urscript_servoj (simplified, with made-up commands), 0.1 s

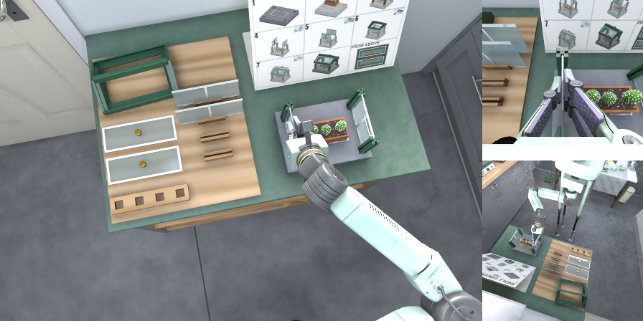R joints 75 96 -77 121 -111 63 47, 798 -77 123, 73 8 -68, 11 -99 0, 2. Torso joints 590. Base. Camera 519 84 1035, 22 -2 -98, -8 -100 1
servoj([1.3013, 1.6672, -1.3421, 2.1061, -1.9402, 1.1071, 0.8175])
rq_move(251)
set_torso([0.590])
set_base([0.000, 0.000, 0.0000])

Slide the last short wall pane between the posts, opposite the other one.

servoj([1.3016, 1.6662, -1.3435, 2.1072, -1.9425, 1.1065, 0.8184])
rq_move(218)
